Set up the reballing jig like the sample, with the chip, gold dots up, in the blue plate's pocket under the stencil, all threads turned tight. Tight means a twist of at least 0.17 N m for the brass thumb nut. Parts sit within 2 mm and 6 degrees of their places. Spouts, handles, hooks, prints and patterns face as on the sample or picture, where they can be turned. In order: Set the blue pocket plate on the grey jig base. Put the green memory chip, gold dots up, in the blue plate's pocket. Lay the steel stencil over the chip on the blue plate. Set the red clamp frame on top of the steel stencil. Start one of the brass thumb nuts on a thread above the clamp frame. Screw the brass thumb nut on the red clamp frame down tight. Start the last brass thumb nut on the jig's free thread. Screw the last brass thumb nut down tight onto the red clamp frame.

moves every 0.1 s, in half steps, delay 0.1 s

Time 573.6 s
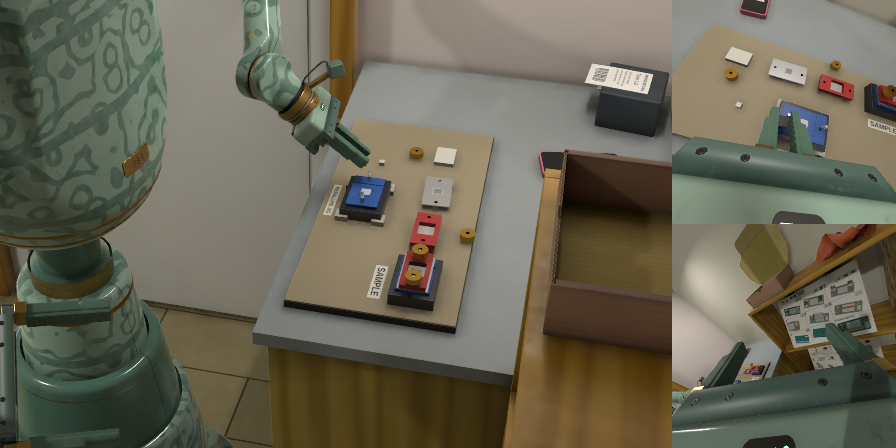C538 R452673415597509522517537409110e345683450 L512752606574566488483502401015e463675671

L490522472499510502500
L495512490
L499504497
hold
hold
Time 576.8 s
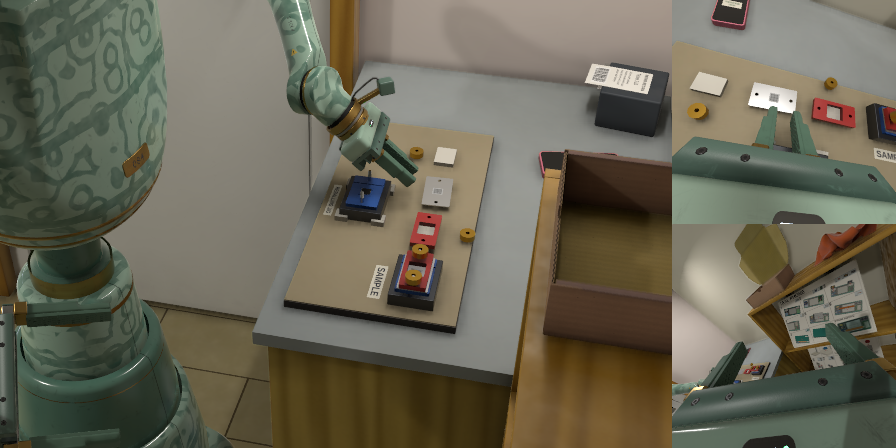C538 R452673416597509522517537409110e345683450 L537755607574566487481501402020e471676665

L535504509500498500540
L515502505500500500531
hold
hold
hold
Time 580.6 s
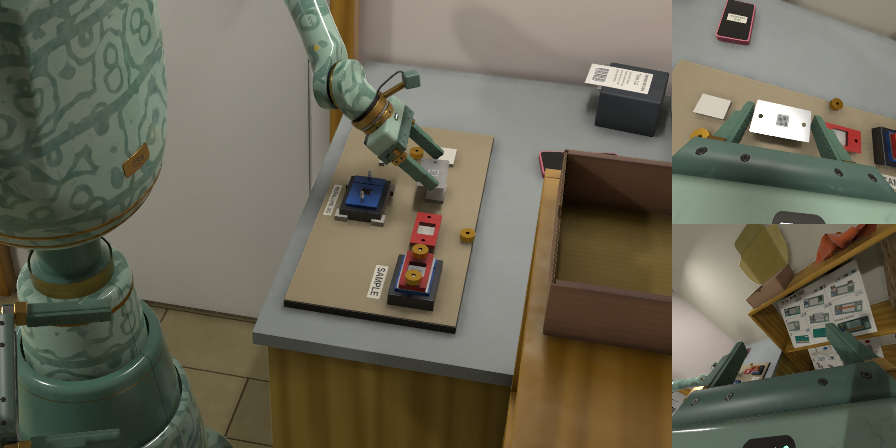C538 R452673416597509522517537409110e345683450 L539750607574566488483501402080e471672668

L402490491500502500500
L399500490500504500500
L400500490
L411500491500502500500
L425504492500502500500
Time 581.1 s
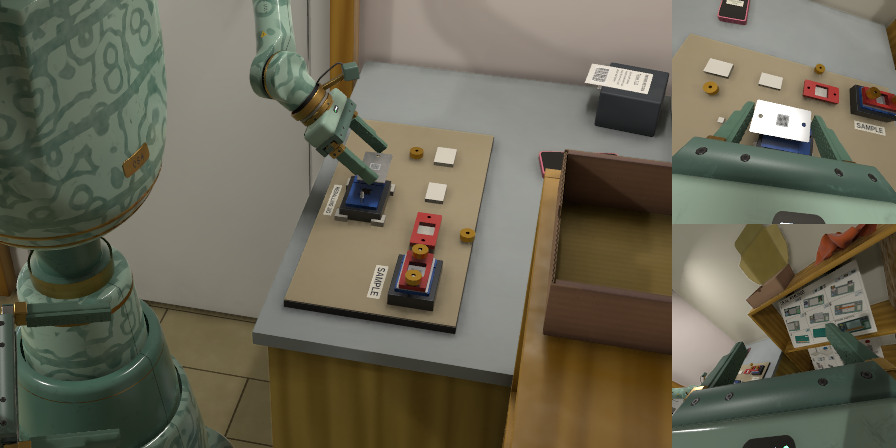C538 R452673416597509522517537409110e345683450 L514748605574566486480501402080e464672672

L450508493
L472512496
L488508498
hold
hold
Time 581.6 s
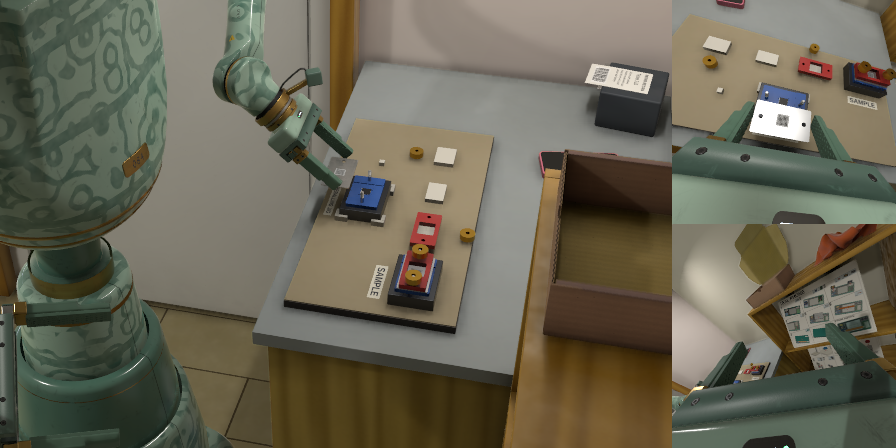C538 R452673416597509522517537409110e345683450 L504750603573566485479501402080e461674672

hold
L509500499
L520500496500502500500
L533500494
L540500493
L536500492
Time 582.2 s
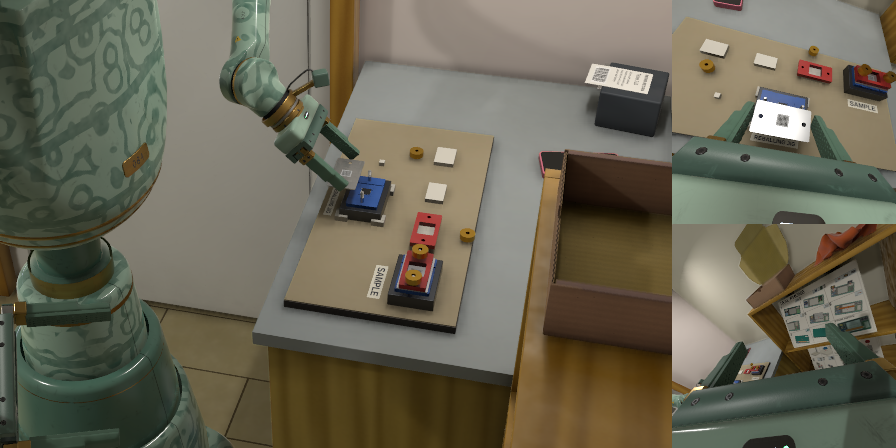C538 R452673416597509522517537409110e345683450 L509750603573566484478501402080e463674671

L527502494
L520506496
L511508497
L504508499
L502506501
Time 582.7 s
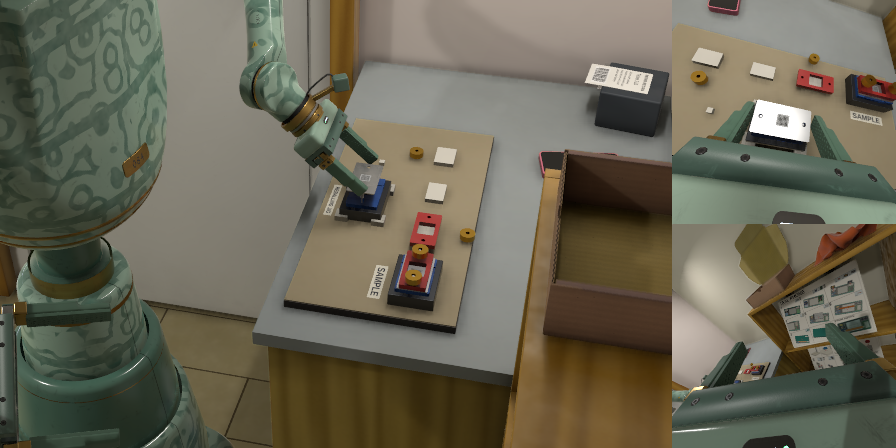C538 R452673416597509522517537409110e345683450 L515751601573566484478501402080e465676669

hold
hold
L498500499
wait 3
L500504500
L500508500
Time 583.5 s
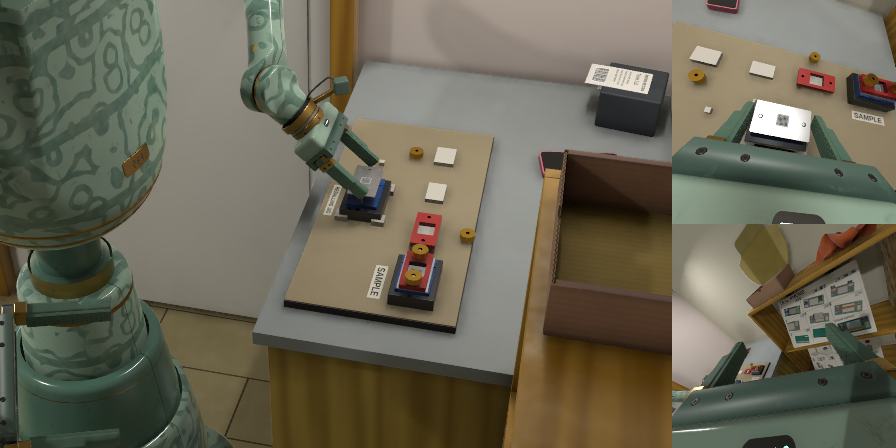C538 R452673416597509522517537409110e345683450 L515752601573566485478501402080e465677669

L500510500
L500512500
L500510500
L500506500
hold
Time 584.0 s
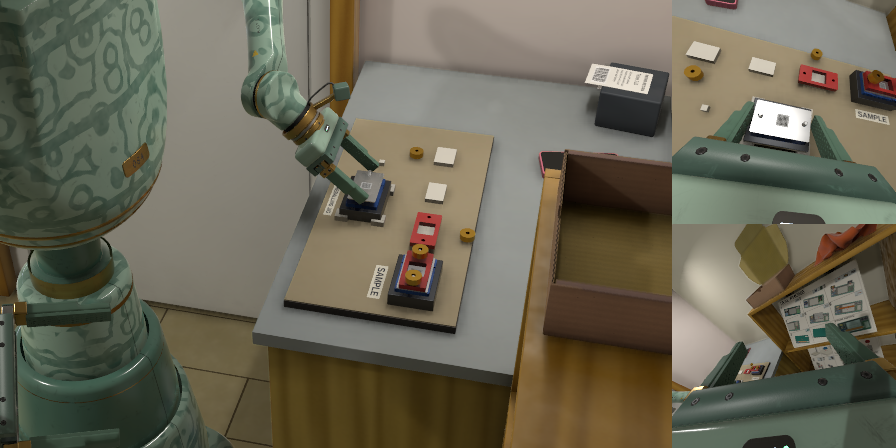C538 R452673416597509522517537409110e345683450 L515755601573566484478501402080e464678668

hold
L499500502
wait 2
L500502500
L500506500
L500508500
L498506499
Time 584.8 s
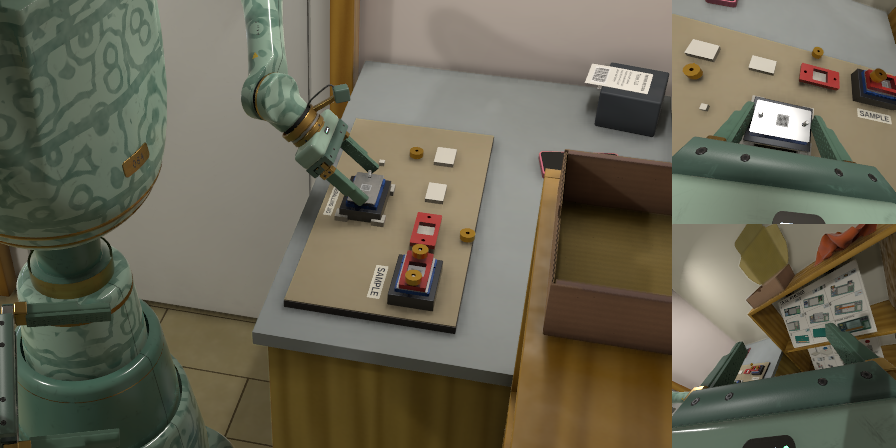C538 R452673416597509522517537409110e345683450 L515756601573566484478501402080e464679668

hold
hold
L500500500
hold
L500500500499500502510
hold
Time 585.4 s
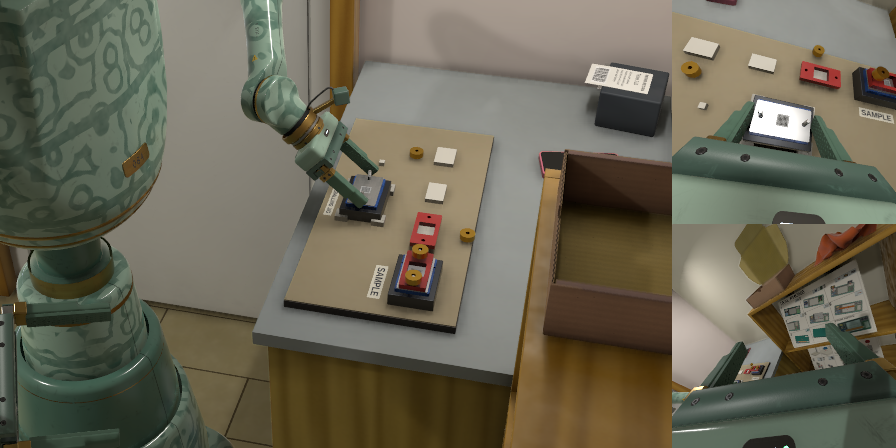C538 R452673416597509522517537409110e345683450 L515757601573566485478501402080e464679668

hold
hold
hold
hold
L500488500
L503478497
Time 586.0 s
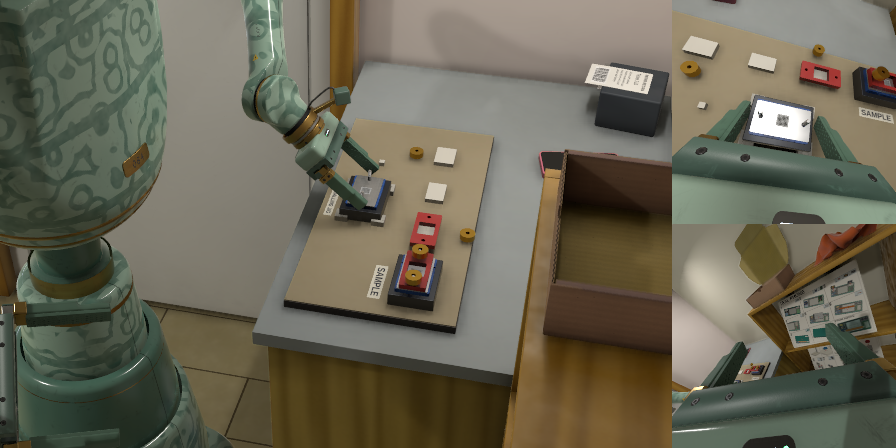C538 R452673416597509522517537409110e345683450 L515756601573567484478501402090e464678668

L520476481e517496493
L541482462e526512477
L561496444
L571508432
L571510434
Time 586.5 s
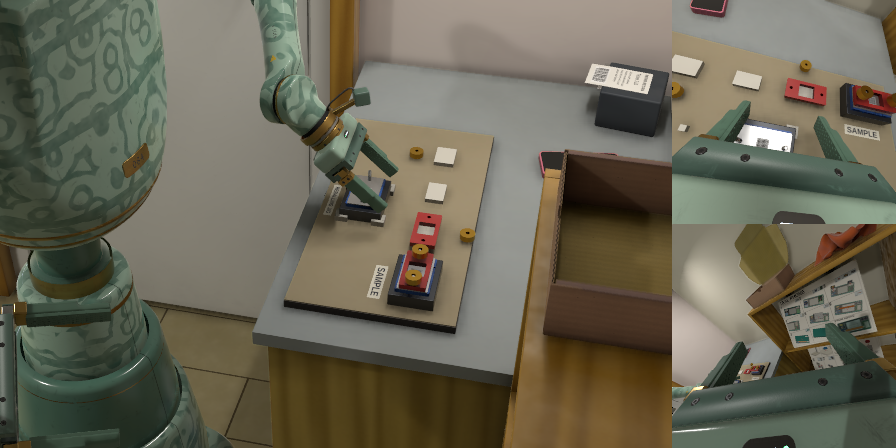C538 R452673416597509522517537409110e345683450 L527754591573567485479501402090e470683660

L561508444500502500500
L544506459
L527504475
L510502488
hold
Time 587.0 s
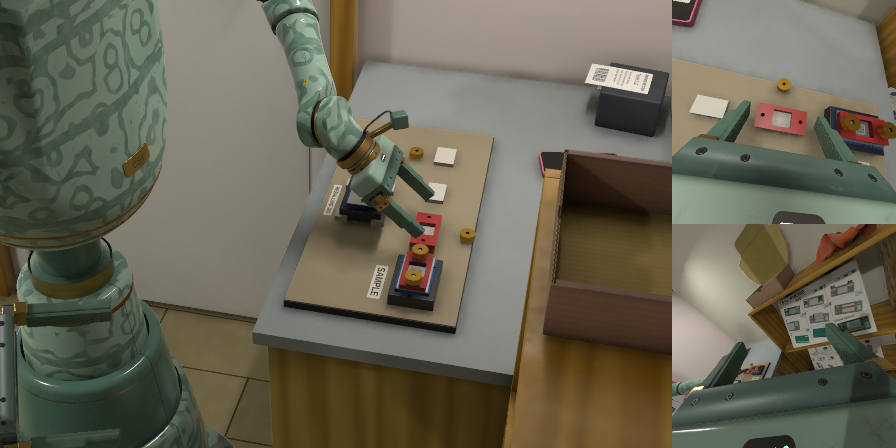C538 R452673416597509522517537409110e345683450 L537755581573567484478501402090e475688651

hold
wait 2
L504504501
L506512500
L509520499
L509524499
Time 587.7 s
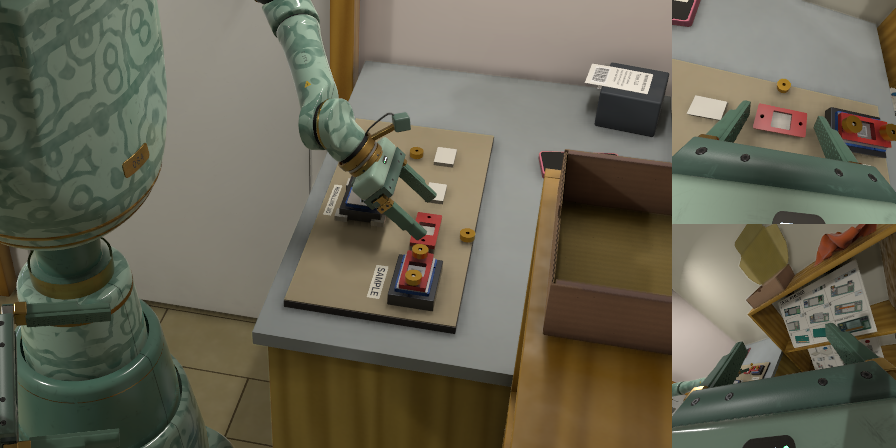C538 R452673416597509522517537409110e345683450 L538757581573567484478501403090e475689650

L507522498
L503516499
L500508500
hold
L499500502501498498500
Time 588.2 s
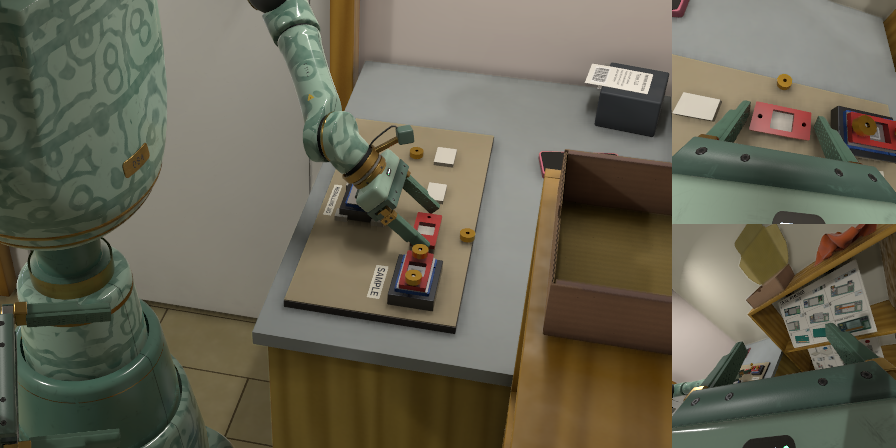C538 R452673416597509522517537409110e345683450 L539761581573567484478501403090e475690648

L499500502501498498497
hold
hold
hold
hold
hold
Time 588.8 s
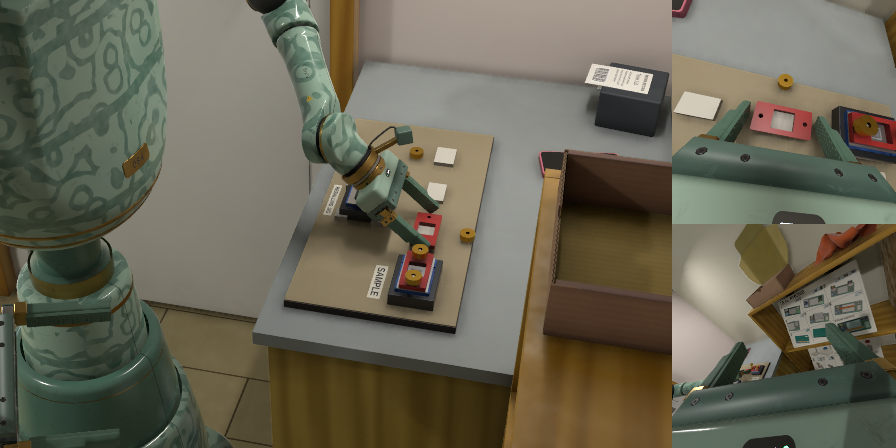C538 R452673416597509522517537409110e345683450 L539761581573566485479501402087e474691648

L500498500500500500497
hold
L500498500500500500497
hold
L500500500500500500497
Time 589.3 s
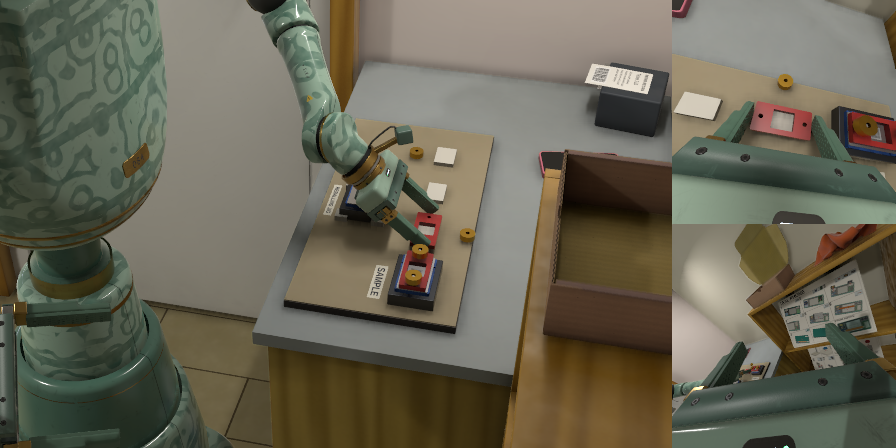C538 R452673416597509522517537409110e345683450 L539761581573566485479501402080e475691648

hold
L500500500500500500497
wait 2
L500490500
L498478499
L495458503
L487442509
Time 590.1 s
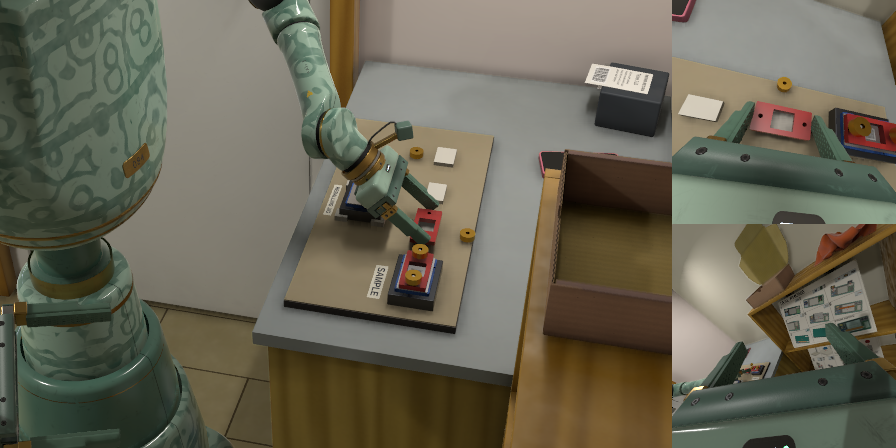C538 R452673415597509522517537409110e345683450 L538755581573566485479501402079e475689650

L465442525
L441454541
L425474552
L418490556
L416500556
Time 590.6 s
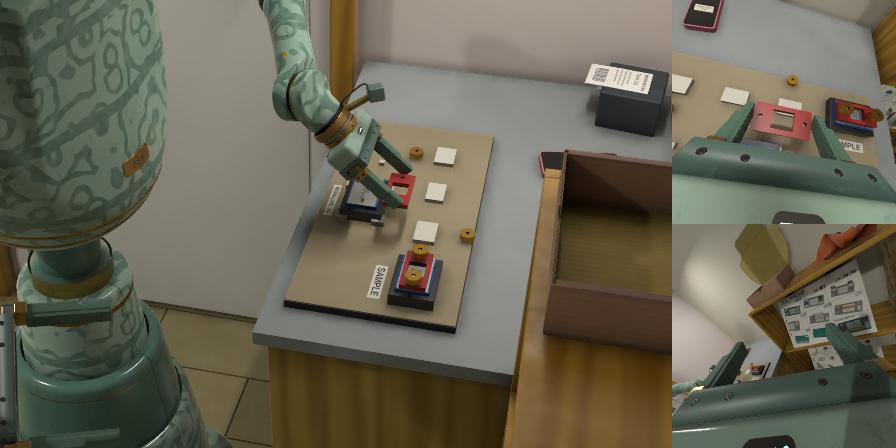C538 R452673416597509522517537409110e345683450 L524747591573566485478501402079e469680663

L418502556
L426502550
L439502542
L460506527
L476510516
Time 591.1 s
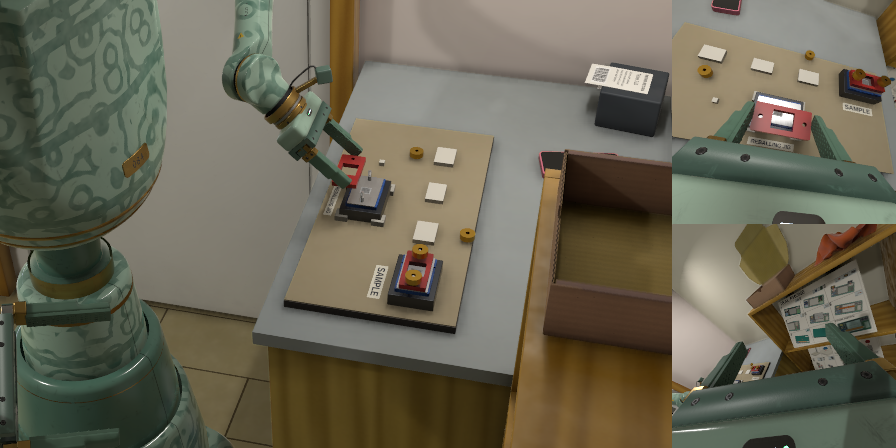C538 R452673416597509522517537409110e345683450 L506748603573566484478501402079e463673672

L489510507
hold
hold
hold
L509498499
L520498496
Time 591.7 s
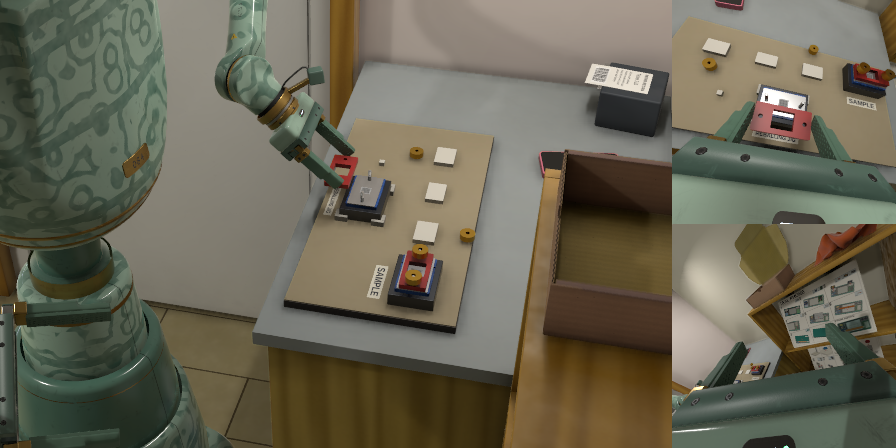C538 R452673416597509522517537409110e345683450 L506749603573566485478501402079e462674672

L533500494
L538500491
L533502494
L526504496498500499500
L516506496
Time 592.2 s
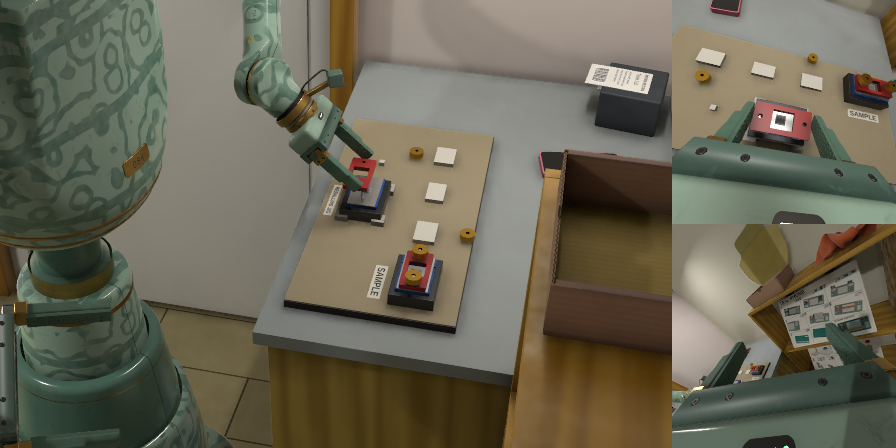C538 R452673416597509522517537409110e345683450 L514750602573566484478501402079e465675670

L509506497
L503508499
L500508500
hold
hold
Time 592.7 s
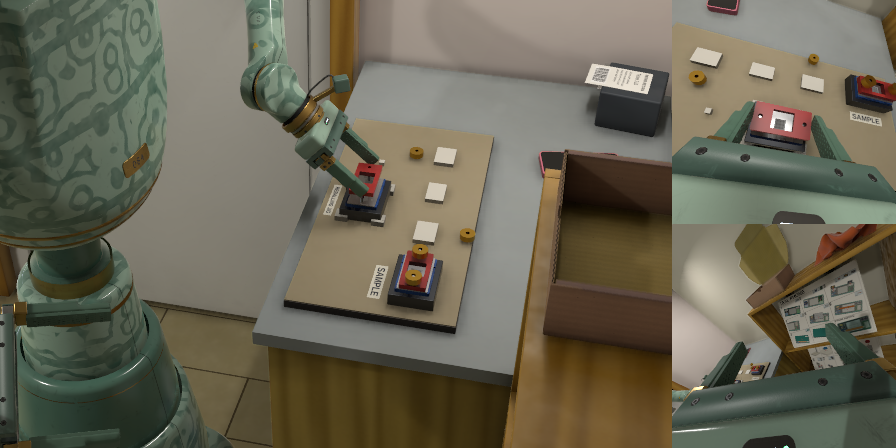C538 R452673416597509522517537409110e345683450 L515751601573566484478501402079e465676669

hold
L500504500
L502508501
L502512501
L500510500
L498508499
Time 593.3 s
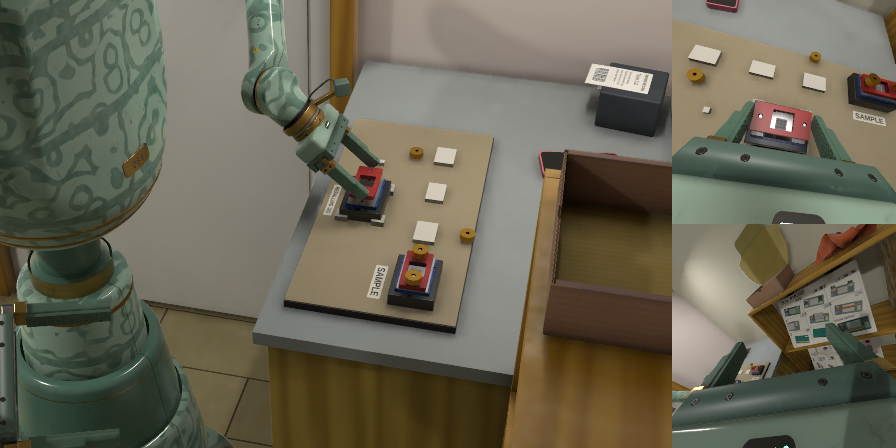C538 R452673416597509522517537409110e345683450 L515754601573566484478501402079e465677669

L499506502
L499504502
hold
hold
hold
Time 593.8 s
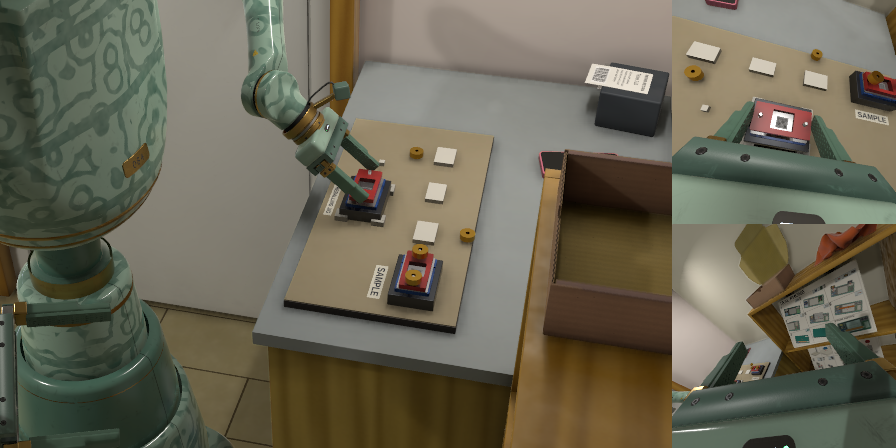C538 R452673416597509522517537409110e345683450 L515755601573566484478501402079e464678668

L500502500
L500504500
L500506500
L500504500
hold
hold
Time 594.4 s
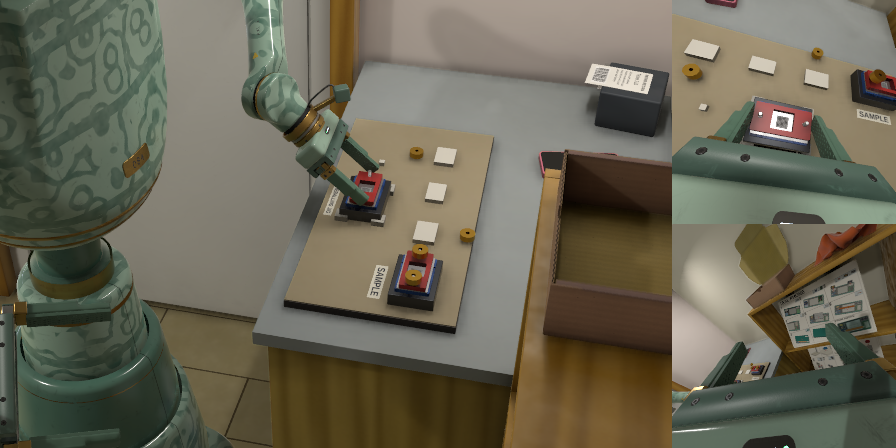C538 R452673416597509522517537409110e345683450 L515756601573566484478501402079e464678668

L500500500500498500510
hold
hold
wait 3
L500488500
L501476503501500503500
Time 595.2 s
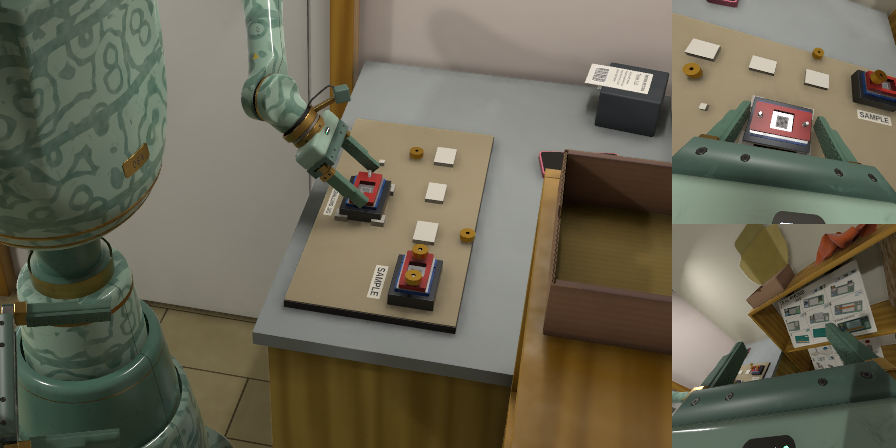C538 R452673416597509522517537409110e345683450 L515754601573566485479501402089e464678668

L507472517503494511500
L518476531502488520500
L524488543504484526500
L527498548505482533500
L528504551504480535500
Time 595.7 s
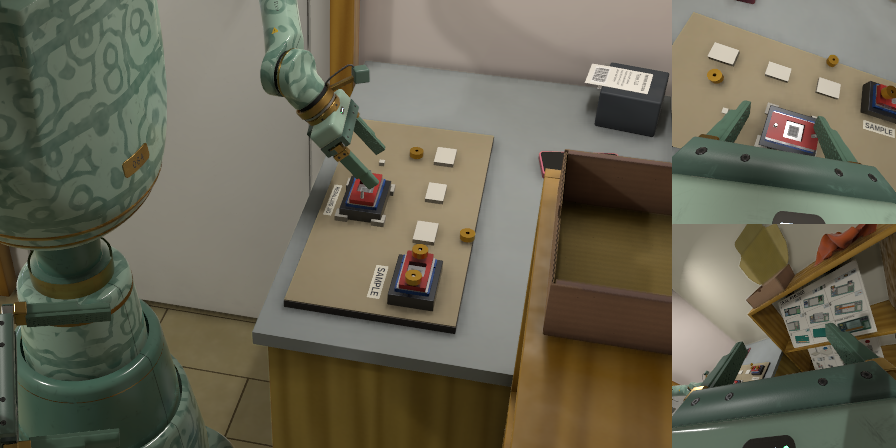C538 R452673416597509522517537409110e345683450 L520751610561579494490501401089e469669671

L528504551502478534474
L528504553500478535500
L526502550500478535462
L526502550498480535500
L525502548498480535500
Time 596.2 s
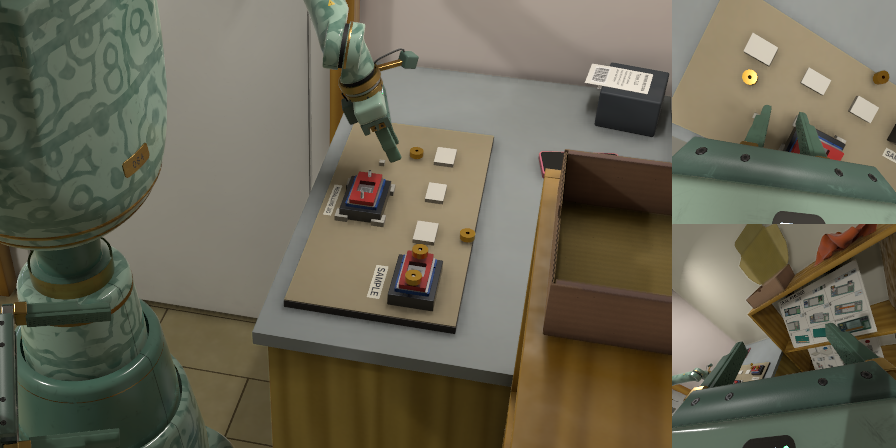C538 R452673416597509522517537409110e345683450 L527752623535594504509501400036e474662671

L525504548496478534500
L526508546494478534500
L524518543492480531500
L520526536494484527500
L513526525496488520500
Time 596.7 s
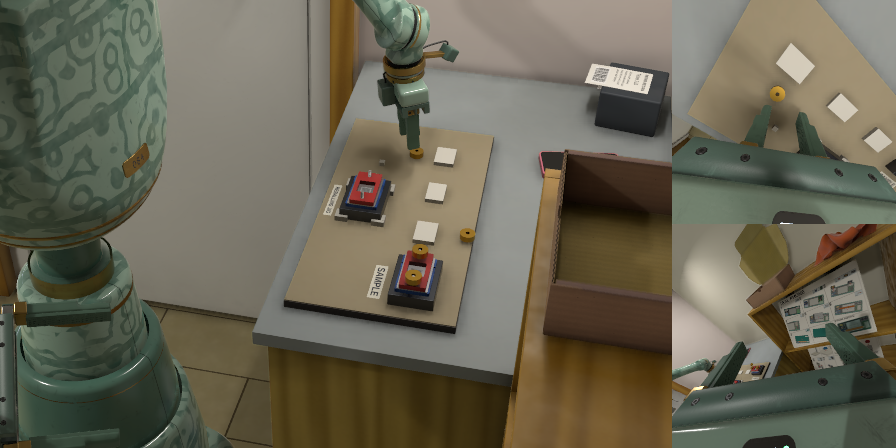C538 R452673416597509522517537409110e345683450 L534755634506600502526501403036e478665667

L506520514496492511500
hold
L499502502499500502500
hold
L500500500
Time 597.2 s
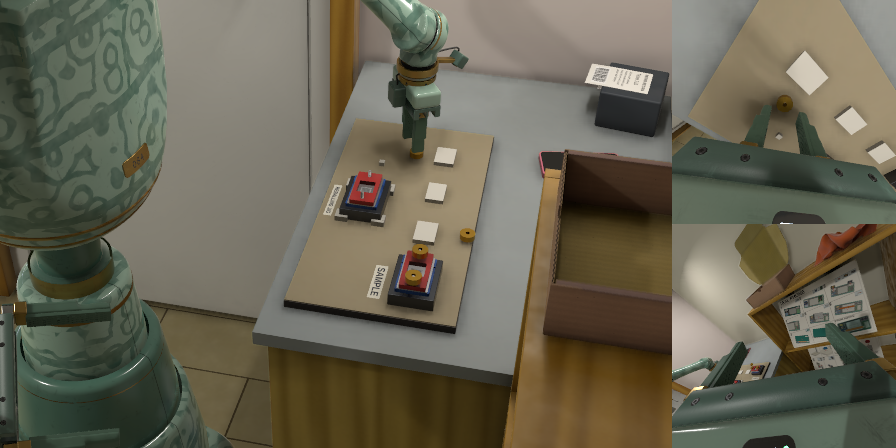C538 R452673416597509522517537409110e345683450 L535758636500600501529501404036e479667665

L500502500
L504506501
L507512504
L510520503
L508526502
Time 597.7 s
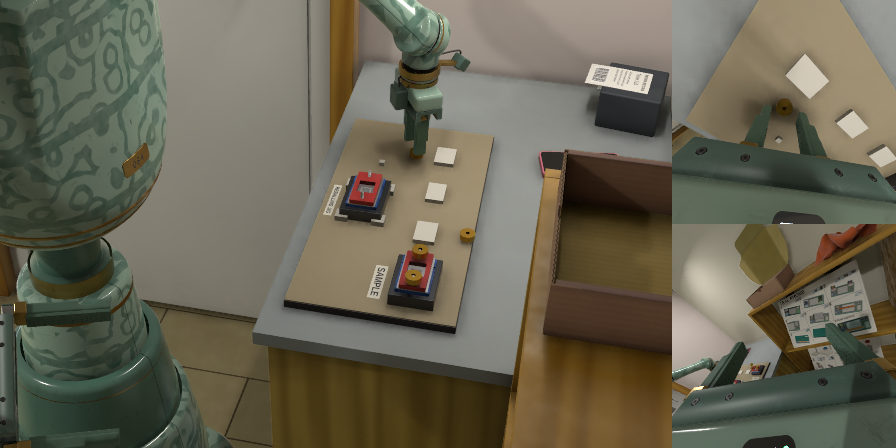C538 R452673416597509522517537409110e345683450 L536761637500600501529501404036e480669663

L504524501503500499500
L501516503
L499508502
hold
L500500500
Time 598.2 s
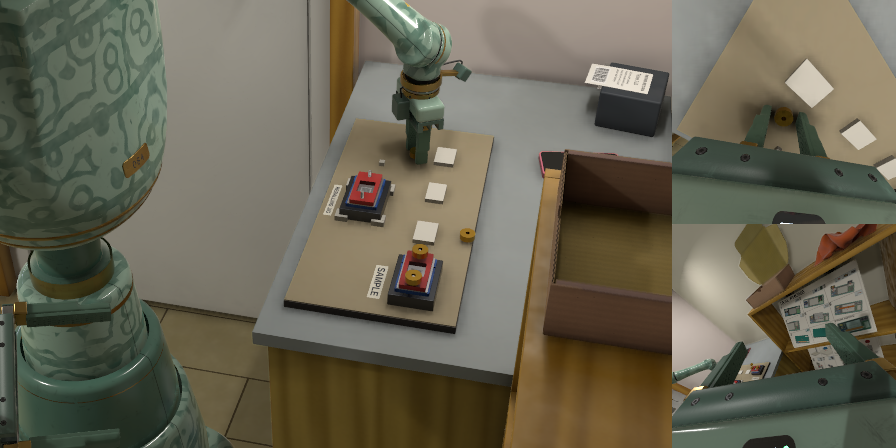C538 R452673416597509522517537409110e345683450 L537764637501600502529501404036e480672661

L500500500500500500497
hold
L500498500500500500497
hold
L500498500500500500497
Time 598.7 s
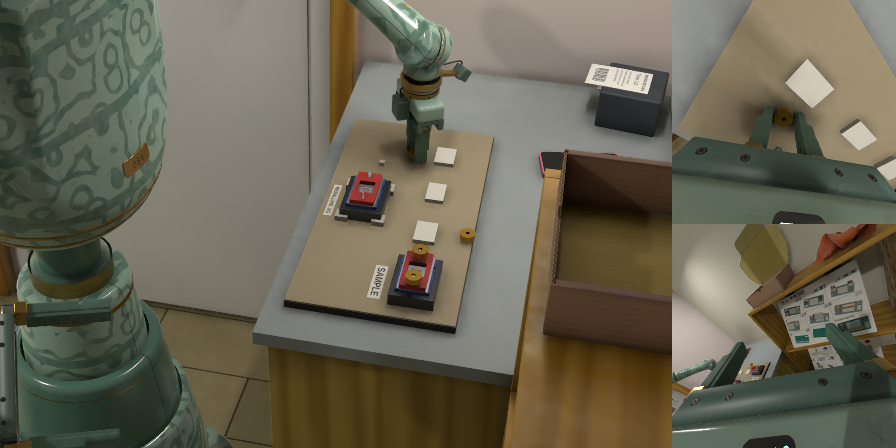C538 R452673416597509522517537409110e345683450 L537764637501600502529502404027e480672661

hold
L500500500500500500497
hold
L498500499500500500497
hold
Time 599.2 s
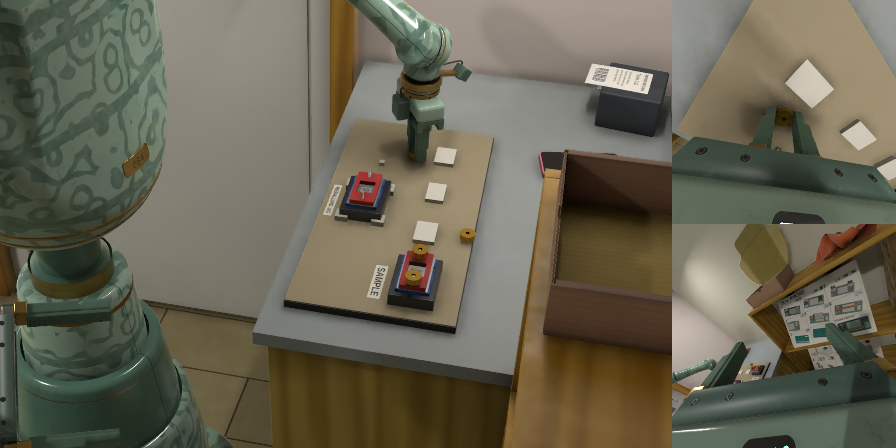C538 R452673416597509522517537409110e345683450 L537764637501600502529502404023e480672661

L500500500500500500497
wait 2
L500488500
L498474499
L492456491500494500500
L485446481500486500500
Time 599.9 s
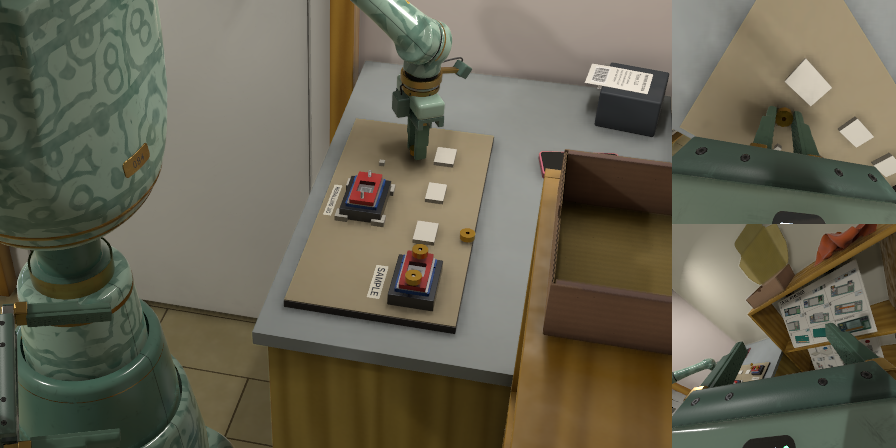C538 R452673416597509522517537409110e345683450 L536761637501600502530502404023e480669663

L475456465500474500500
L464476453500466500500
L458490447499464502500
L458492447499462502500
L460492446500462500500
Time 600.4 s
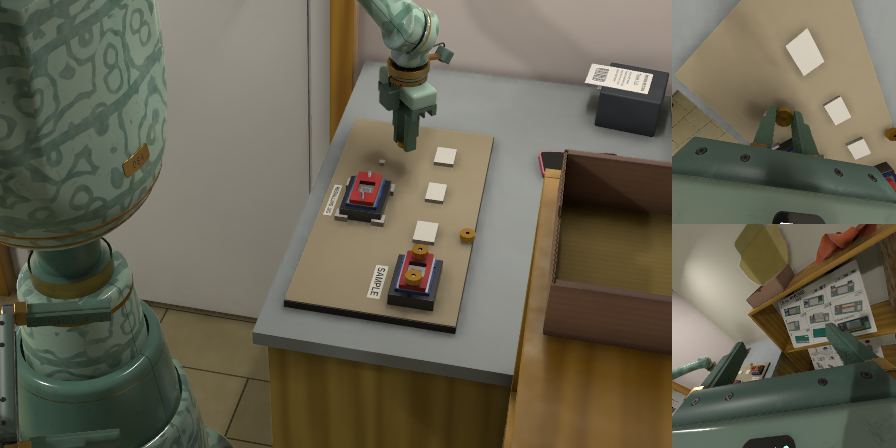C538 R452673416597509522517537409110e345683450 L528753626501600502553501415023e479665666

L460490446500462500500
L458490445498462499500
L460490448497462501500
L462492453499464502500
L467494456500468500500
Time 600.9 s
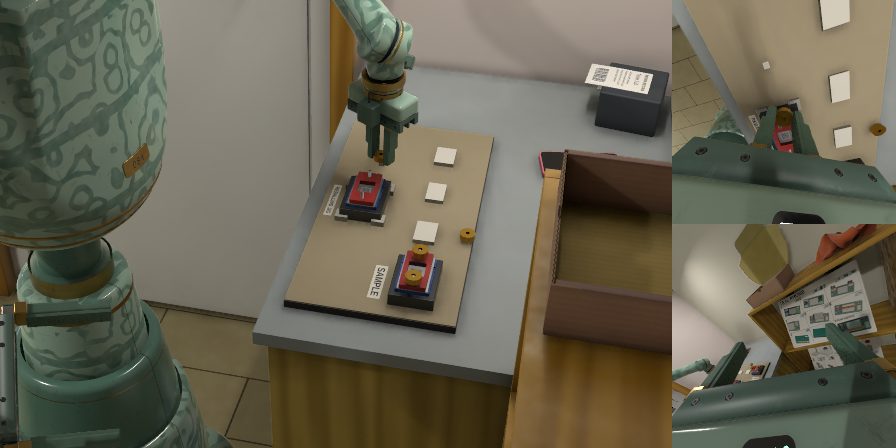C538 R452673416597509522517537409110e345683450 L517751611501600501580500441023e479667665

L476496468500478500500e507504492
L485496481499486502500
L494496492
hold
L500500500500500500500
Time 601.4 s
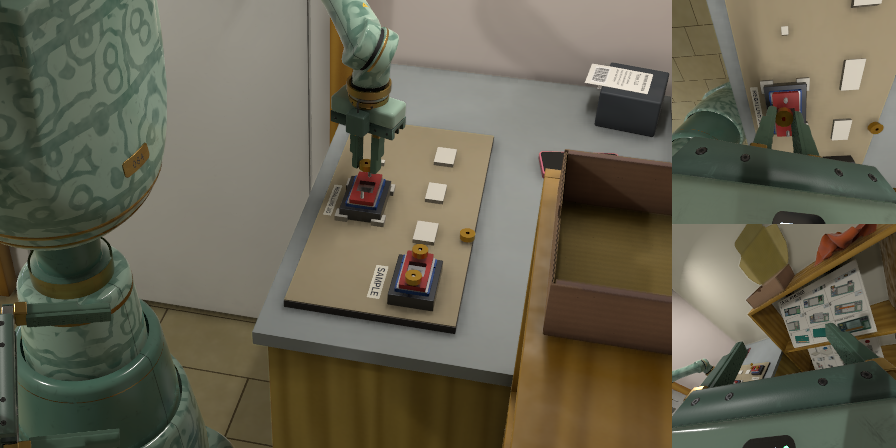C538 R452673416597509522517537409110e345683450 L514750606500600501587500450023e480668663

hold
L499500502
L503502509
L510506516
L510510516
L505512510
